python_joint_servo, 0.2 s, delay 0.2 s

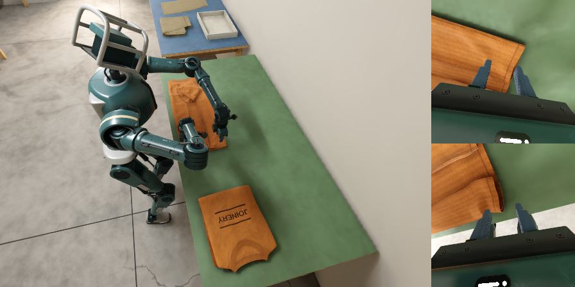R joints 98 34 -121 131 -105 59 -78, 303 -91 892, 2 12 -99, -5 -99 -12, 47. L joints 88 -1 -111 69 94 -76 78, 479 -29 874, 0 10 -99, 15 -98 -10, 45. Torso joints 424. Base. Camera 286 -869 1943, 12 59 -80, 99 -16 3
right.servo_j([1.714, 0.585, -2.115, 2.279, -1.835, 1.031, -1.358])
right.gripper.move(0.047)
left.servo_j([1.536, -0.015, -1.931, 1.201, 1.633, -1.322, 1.363])
left.gripper.move(0.045)
torso.move(0.424)
base.move(0.000, 0.000, 0.000)

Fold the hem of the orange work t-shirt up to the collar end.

right.servo_j([1.644, 0.503, -2.139, 2.211, -1.884, 0.986, -1.438])
left.servo_j([1.478, -0.108, -1.932, 1.057, 1.631, -1.331, 1.271])
torso.move(0.423)
